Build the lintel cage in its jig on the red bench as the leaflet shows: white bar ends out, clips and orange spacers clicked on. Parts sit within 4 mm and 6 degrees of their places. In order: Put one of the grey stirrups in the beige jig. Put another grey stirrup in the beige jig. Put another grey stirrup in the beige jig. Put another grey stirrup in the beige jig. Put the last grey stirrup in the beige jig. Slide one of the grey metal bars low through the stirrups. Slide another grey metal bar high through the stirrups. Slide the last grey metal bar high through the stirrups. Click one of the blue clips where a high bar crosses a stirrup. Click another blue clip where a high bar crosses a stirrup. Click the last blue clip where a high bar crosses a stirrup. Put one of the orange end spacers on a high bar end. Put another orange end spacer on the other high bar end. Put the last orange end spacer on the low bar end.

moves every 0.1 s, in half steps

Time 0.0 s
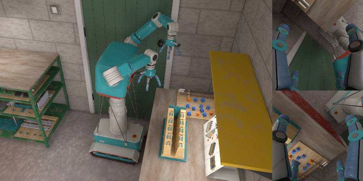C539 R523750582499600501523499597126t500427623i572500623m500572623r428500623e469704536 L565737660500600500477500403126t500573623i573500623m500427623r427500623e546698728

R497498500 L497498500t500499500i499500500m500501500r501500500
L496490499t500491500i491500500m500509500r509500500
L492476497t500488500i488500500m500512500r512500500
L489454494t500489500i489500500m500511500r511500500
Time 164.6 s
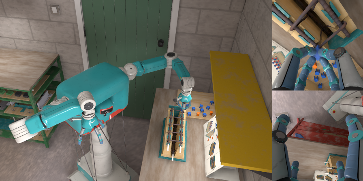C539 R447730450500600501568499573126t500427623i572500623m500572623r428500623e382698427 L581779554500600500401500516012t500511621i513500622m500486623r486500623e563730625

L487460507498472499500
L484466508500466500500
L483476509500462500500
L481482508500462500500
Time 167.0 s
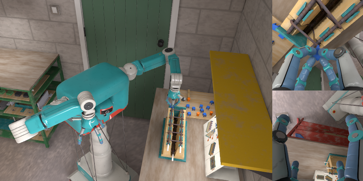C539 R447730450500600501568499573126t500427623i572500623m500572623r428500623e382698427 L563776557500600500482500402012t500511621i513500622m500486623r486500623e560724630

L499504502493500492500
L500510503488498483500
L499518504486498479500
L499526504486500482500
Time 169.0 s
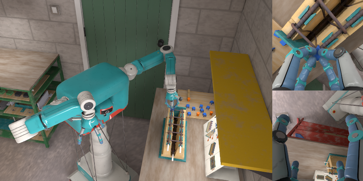C539 R447730450500600501568499573126t500427623i572500623m500572623r428500623e382698427 L564782558514598489482491402010t500511621i512500622m500487621r487500622e557723636

Li472500479m500526482
hold
L500496500
L500492500
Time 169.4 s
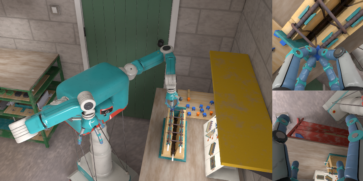C539 R447730450500600501568499573126t500427623i572500623m500572623r428500623e382698427 L564782558514598489482491402010t500511621i512500622m500487621r487500622e557723636

hold
hold
hold
L499486502i472500478
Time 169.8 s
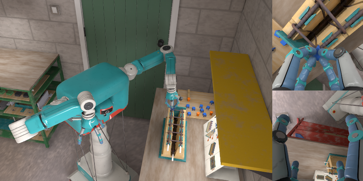C539 R447730450500600501568499573126t500427623i572500623m500572623r428500623e382698427 L564781558514598489482491402010t500511621i512500622m500487621r487500622e557723636

L500472500501504498500
L503460492503514500500
L507456488503526500500
L511462486504532498500e507492485
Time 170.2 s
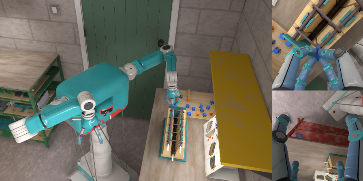C539 R447730450500600501568499573126t500427623i572500623m500572623r428500623e382698427 L565774556514598489472493404010t500511621i512500622m500487621r487500622e557721635

L511470486506534499500e509496482
L509476485506534499500e512504479
L511476483506536499500i471501477m500526483r528501480e513506477
L512476484506536499500e512504479
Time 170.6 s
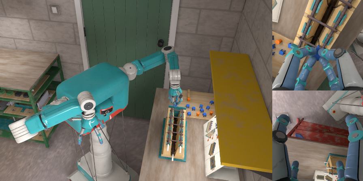C539 R447730450500600501568499573126t500427623i572500623m500572623r428500623e382698427 L567768553511599490448497415010t500511621i512500622m500487621r486500622e559721630

L511476483506536499500e511500476
L511478486506534499500
L513482487506534499500
L513486490506536499500
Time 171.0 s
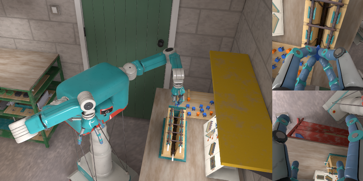C539 R447730450500600501568499573126t500427623i572500623m500572623r428500623e382698427 L570764549509599492427501432010t500511621i512500622m500487621r486500622e562722625

L513488493506536499500
L514492498506534499500
L516498502506536499500
L518504506506536499500i471501476m500525484r528501480
